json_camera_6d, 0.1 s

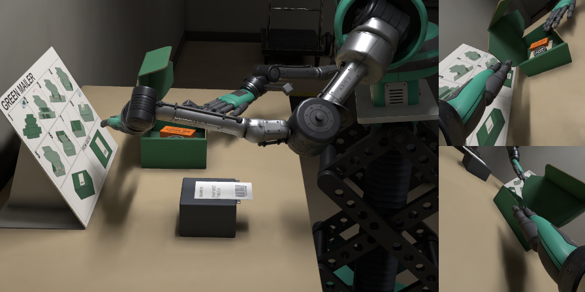R 17 -29 1770, -31 95 7, -62 -14 -77, 33, tips 55 104 74, 28 146 93, 4 158 96, -18 146 96, -40 124 84. L -184 19 1435, -10 80 59, 32 59 -74, 30, tips 55 -104 74, 27 -144 97, 4 -153 102, -18 -145 97, -40 -123 85. Base. Camera 1446, 2 -92 -39
{"right": {"position": [0.017, -0.029, 1.770], "rotation": [0.721, 0.285, -0.632, -0.620, -0.143, -0.772], "gripper": 0.033, "thumb": [0.055, 0.104, 0.074], "index": [0.028, 0.146, 0.093], "middle": [0.004, 0.158, 0.096], "ring": [-0.018, 0.146, 0.096], "little": [-0.040, 0.124, 0.084]}, "left": {"position": [-0.184, 0.019, 1.435], "rotation": [0.942, -0.115, 0.317, 0.321, 0.589, -0.741], "gripper": 0.030, "thumb": [0.055, -0.104, 0.074], "index": [0.027, -0.144, 0.097], "middle": [0.004, -0.153, 0.102], "ring": [-0.018, -0.145, 0.097], "little": [-0.040, -0.123, 0.085]}, "base": [0.000, 0.000, 0.000]}

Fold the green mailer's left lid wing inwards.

{"right": {"position": [0.018, -0.022, 1.774], "rotation": [0.718, 0.278, -0.638, -0.636, -0.111, -0.764], "gripper": 0.018, "thumb": [0.055, 0.104, 0.074], "index": [0.025, 0.143, 0.097], "middle": [0.004, 0.152, 0.103], "ring": [-0.017, 0.145, 0.098], "little": [-0.040, 0.122, 0.085]}, "left": {"position": [-0.154, 0.020, 1.434], "rotation": [0.932, -0.125, 0.339, 0.345, 0.586, -0.733], "gripper": 0.029, "thumb": [0.056, -0.104, 0.075], "index": [0.027, -0.144, 0.097], "middle": [0.004, -0.153, 0.101], "ring": [-0.018, -0.145, 0.097], "little": [-0.040, -0.123, 0.084]}, "base": [0.000, 0.000, 0.000]}
